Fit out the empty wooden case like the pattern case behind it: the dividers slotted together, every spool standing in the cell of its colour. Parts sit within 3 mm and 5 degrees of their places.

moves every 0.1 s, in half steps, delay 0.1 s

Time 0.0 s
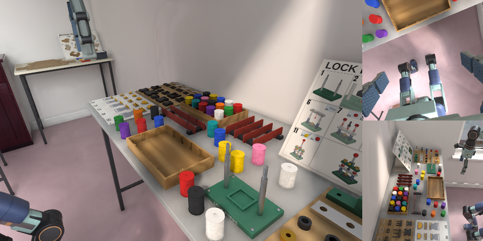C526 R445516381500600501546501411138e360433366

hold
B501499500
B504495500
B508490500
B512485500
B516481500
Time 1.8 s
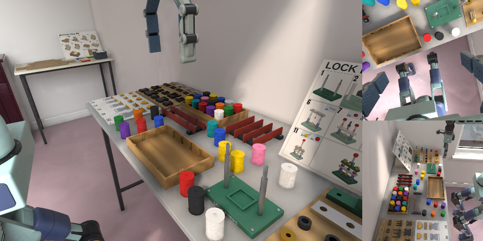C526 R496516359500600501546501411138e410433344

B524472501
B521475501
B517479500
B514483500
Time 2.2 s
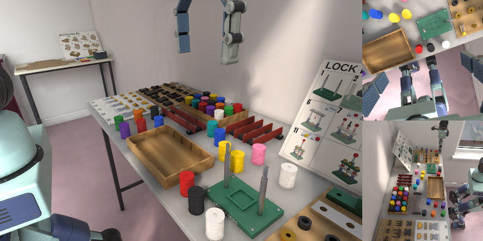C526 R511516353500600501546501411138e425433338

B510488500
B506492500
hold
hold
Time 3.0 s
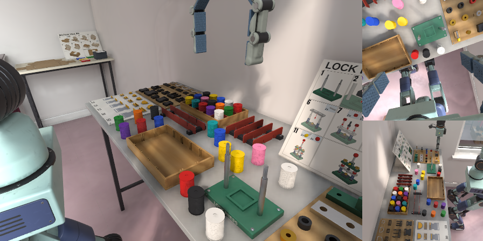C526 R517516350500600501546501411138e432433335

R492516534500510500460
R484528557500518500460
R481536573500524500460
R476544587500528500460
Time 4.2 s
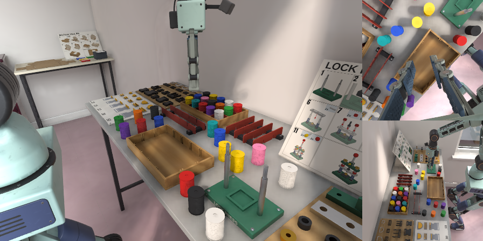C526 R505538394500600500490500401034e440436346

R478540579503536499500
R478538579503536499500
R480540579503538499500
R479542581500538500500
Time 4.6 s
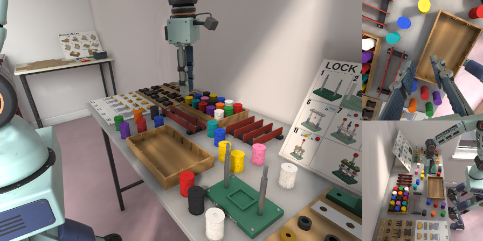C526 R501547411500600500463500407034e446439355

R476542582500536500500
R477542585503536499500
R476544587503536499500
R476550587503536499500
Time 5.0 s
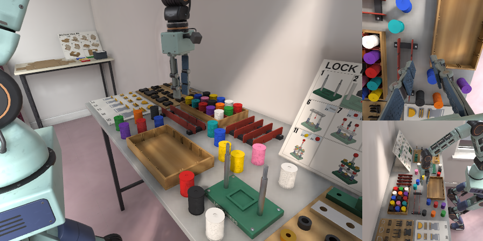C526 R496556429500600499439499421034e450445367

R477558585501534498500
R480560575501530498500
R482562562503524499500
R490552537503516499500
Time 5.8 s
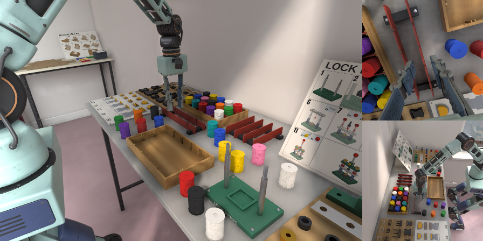C526 R489577453500600500417500445034e453460388

hold
R500502500
R501514498
R502530496500500500484
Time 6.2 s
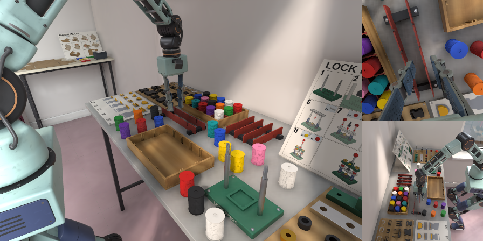C526 R489577453500600500417500445034e453460388

R502548496
R501556498
R501546498
R500528500e513514505
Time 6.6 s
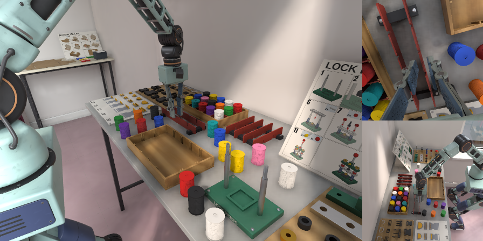C526 R490586452500600500417500445018e455464391

R500512500e512506499
Re504502500
hold
R500500500500500500482
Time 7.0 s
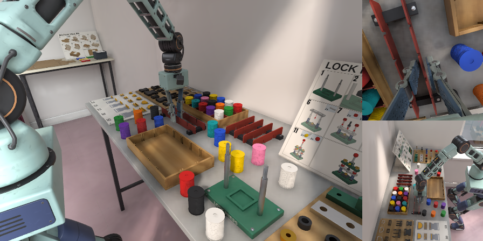C526 R490590452500600500417500445018e457466392

hold
hold
hold
hold
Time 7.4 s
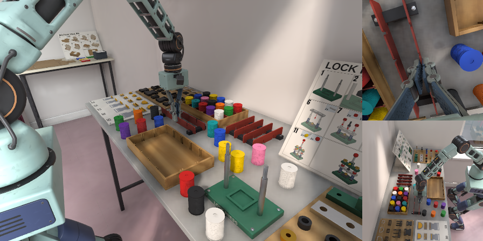C526 R490590452500600500417500445003e457466392

hold
hold
hold
R500490500
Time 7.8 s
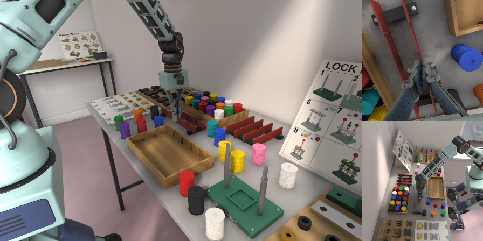C526 R490590452500600500417500445002e457466392

R501476498
R499456493
R499442484
R498438459
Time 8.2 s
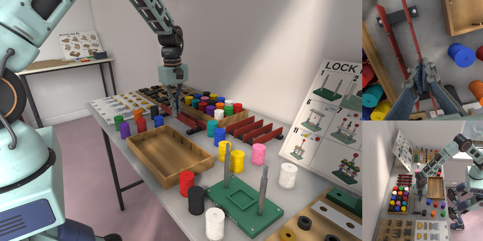C526 R490583451500600500417500445002e455463390

R499440432
R498456411
R497474404499500502500
R497490400
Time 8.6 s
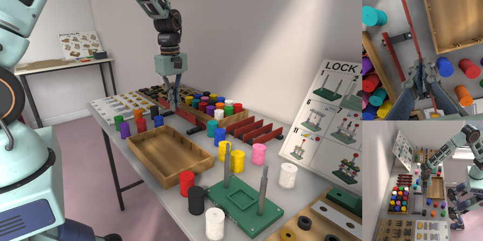C526 R489572436500600501417501445002e451452378

R496498397
R496504397
R496512402
R498524411
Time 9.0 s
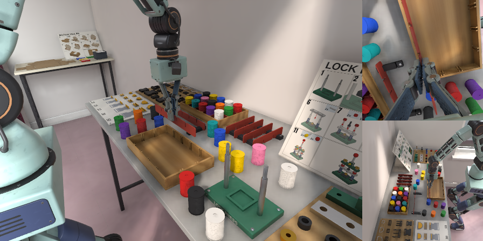C526 R489572414500600501417500445002e448443365

R498532425
R498534452
R500530478
R501518494
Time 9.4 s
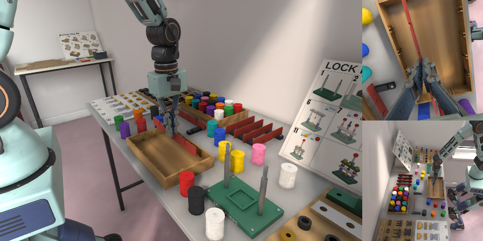C526 R488579400500600500417500445002e448442360

R499506497500498500500
hold
hold
R501500503
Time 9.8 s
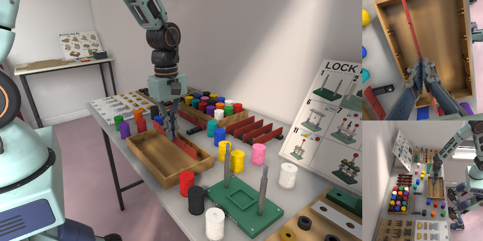C526 R488580399500600500417500444002e449442361

R503504504
R504508502
R502510501
R500510500
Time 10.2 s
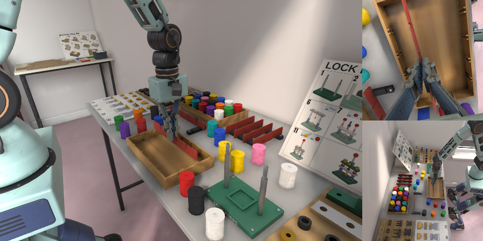C526 R489582400500600500417500444002e450443362

R500510500
R500512500
R500512500
R500512500
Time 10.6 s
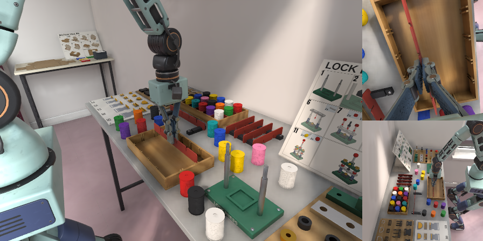C526 R489584400500600500417500444002e451444363

R500510500
R500510500
R500510500
R500512500
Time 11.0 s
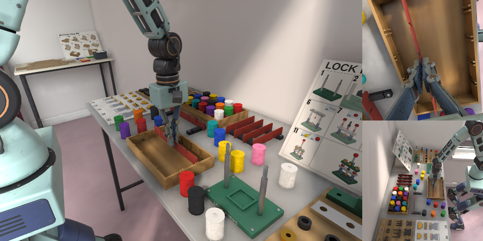C526 R489586400500600500417500444002e452445364

R500512500
R500510500
R500510500
R500510500
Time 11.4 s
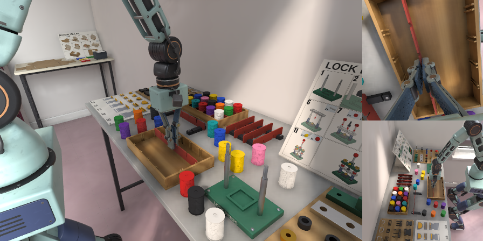C526 R489589400500600500417500444002e454446365

hold
R500502500
hold
hold
R500500500
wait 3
R500500500500500500510
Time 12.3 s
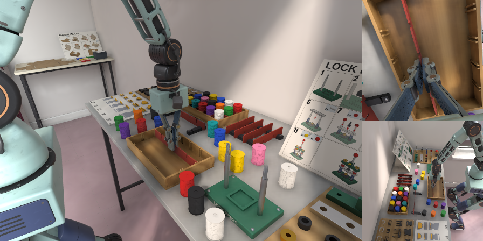C526 R489590400500600500417500444002e454447366

hold
hold
hold
R500494500
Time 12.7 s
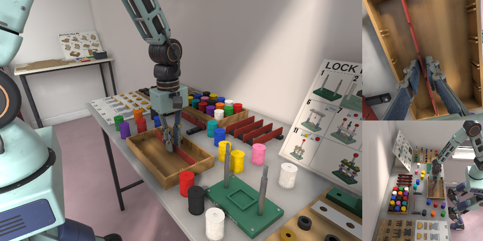C526 R489590400500600500417500444016e454447366

R500480500
R501464507500500500518
R503450521
R507450544
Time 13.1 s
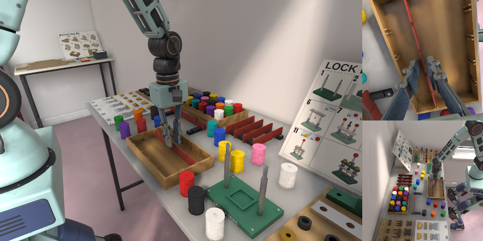C526 R489584401500600500417500444024e452445364

R514462570
R517476590
R517488599
R517494599500502500500
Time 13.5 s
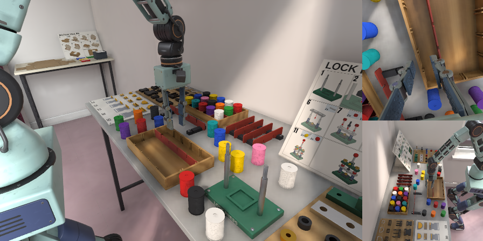C526 R492576417500600500417500444034e450445367

R519500599
R521502600
R519504599
R516506596
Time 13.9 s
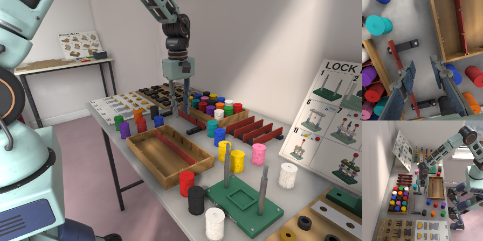C526 R496576438499600499416499445034e454454380

R517510590
R514512574
R510514550
R505514530
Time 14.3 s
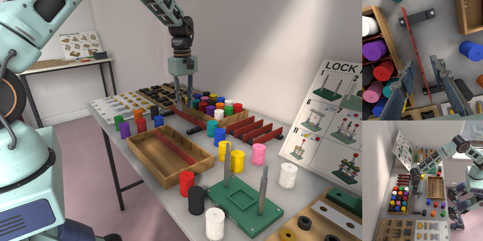C526 R499578456499600499416499445034e457466391

hold
hold
hold
hold
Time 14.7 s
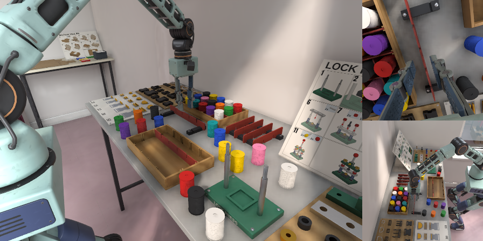C526 R499580458500600500416499445034e458469393

R500512500
R498524499500498500484
R498538499
R500542500
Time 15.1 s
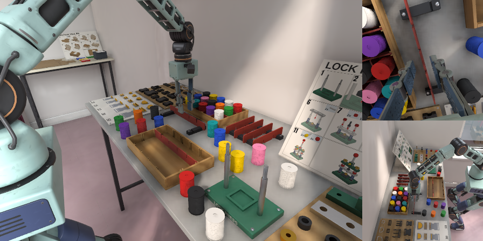C526 R499583458500600500417499444030e458470394

R500536500
R500522500
R500510500
hold
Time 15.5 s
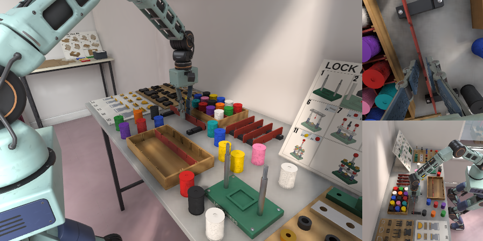C526 R499590458500600500417500444018e460473396

hold
R500500500501500498482
hold
R500500500500500500500
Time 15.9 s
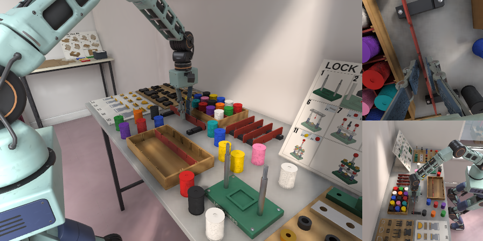C526 R499590458500600500417500444014e459473396

hold
hold
hold
hold
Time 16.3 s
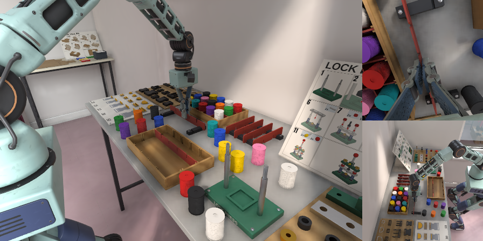C526 R499590458500600500417500444002e459473396

hold
R500488500
R499474497e502486487
R496456489
R492446476
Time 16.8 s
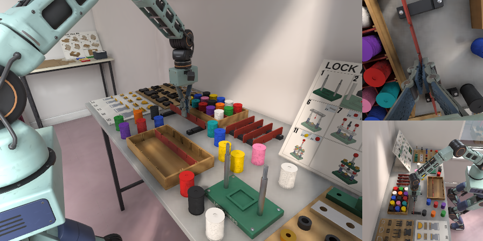C526 R499587458500600500417500444002e459472395

R483448449
R475458422
R471472407
R470482404
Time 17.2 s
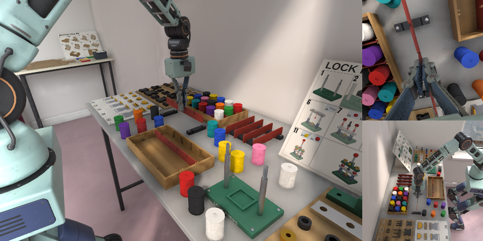C526 R496577448501600501417501444002e455459386

R468492403
R467498402
R468500403
R469500401
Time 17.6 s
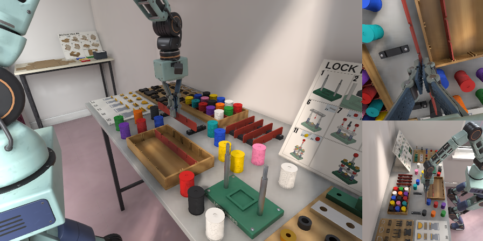C526 R489575427501600501417501444002e449448373

R469502401
R467506402499500502500
R470512409
R475518422
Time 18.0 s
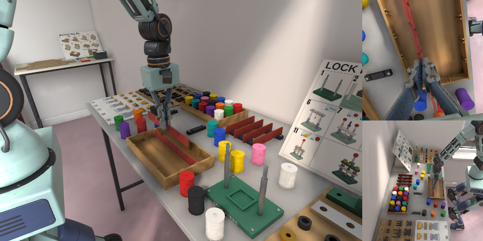C526 R482576405501600501417501444002e444440361

R482524446
R489522472
R496514489
hold
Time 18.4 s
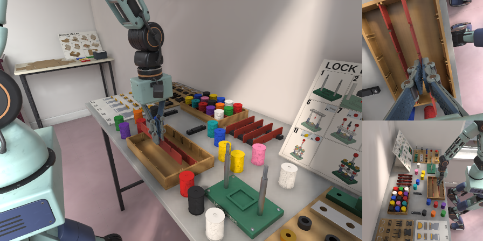C526 R478580393500600501417500444002e442439357

hold
R500500500
hold
R500504500
R502506501499500502500
R502508501
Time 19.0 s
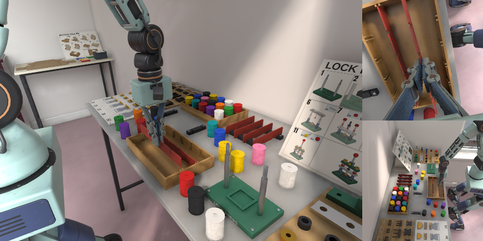C526 R478581393500600500417500444002e443439357

R500510500
R499510502
R498510499
R500512500
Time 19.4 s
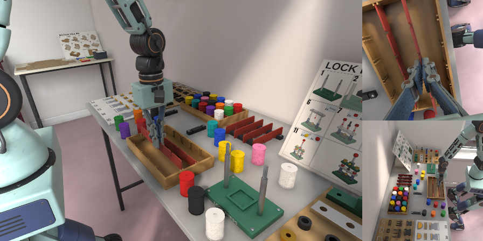C526 R478583393499600500417499444002e445440359

R500512500
R500510500
R500510500
R500512500
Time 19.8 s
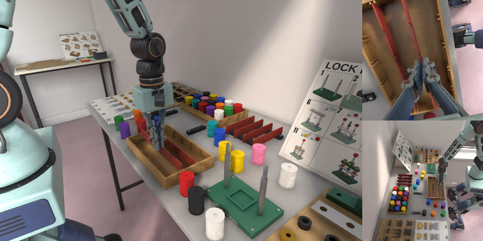C526 R478585393499600500417499444002e446441360

R500512500
R500510500
R500510500
R500510500
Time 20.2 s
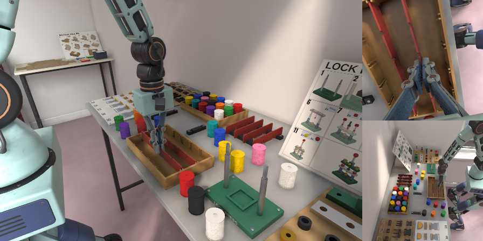C526 R478588393499600500417499444002e448442362

R500510500
R500506500
hold
hold
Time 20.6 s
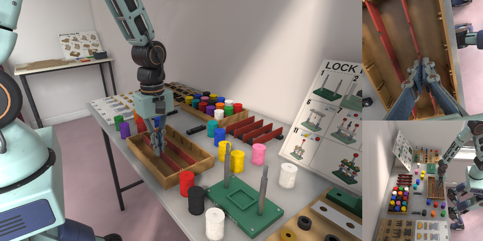C526 R478590393499600500417499444002e449443363

R500500500500500500510
hold
hold
hold
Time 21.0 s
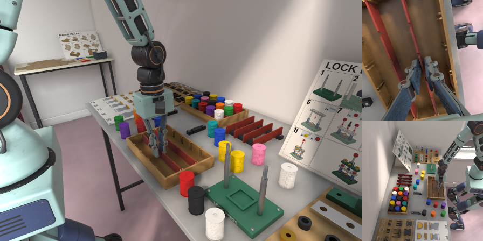C526 R478590393499600500417499444016e449443363

R500498500
R500482500
R502466501500500500518
R514452507500492500500
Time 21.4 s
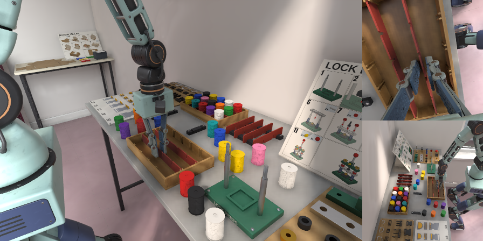C526 R478588393499600500417499444016e448442362

R531448518500484500500
R550458530500474500500
R559474534500466500500
R561488535500464500500
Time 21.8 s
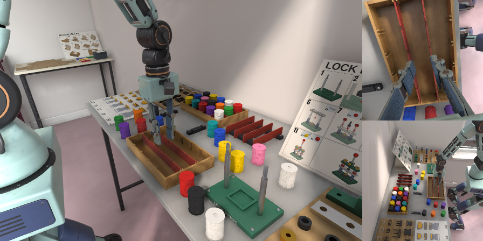C526 R484578396500600500424500435034e445440358

R559492534500464500500
R555496533500464500500
R553498532500464500500e541520507
R550500530501464498500
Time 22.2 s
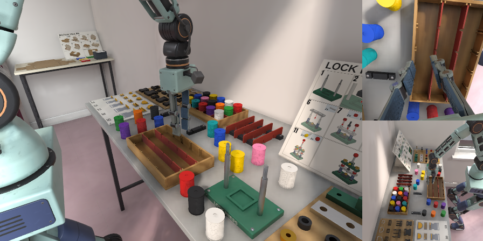C526 R497576404499600500444499417034e453444361

R550500530501464498500
R550500530500464500500
R549502527500464500500
R549502527503464499500
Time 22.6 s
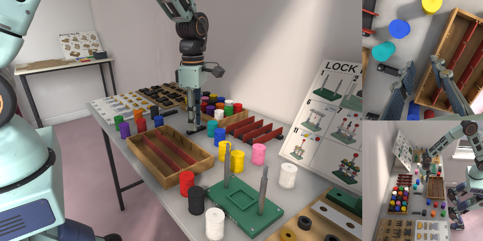C526 R508576410499600499468499405034e462449363

R548500529503464499500
R548500529500464500500
R550502530500464500500
R550502530501464498500
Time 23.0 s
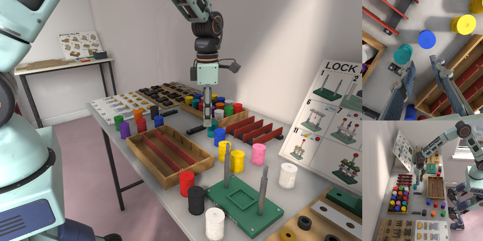C526 R518576417499600500496499400034e469455365

R552500531501464498500
R552500531500464500500
R556502531500464500500
R557504533501464498500
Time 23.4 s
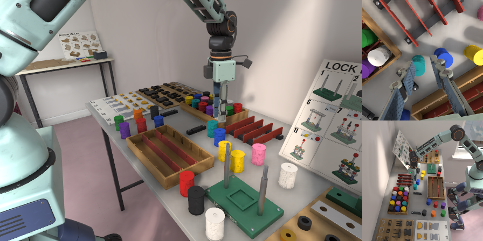C526 R529576423499600499523500403034e477464368

R558504536501464498500
R561508535500466500500
R561510535500468500500
R546516528501480498500
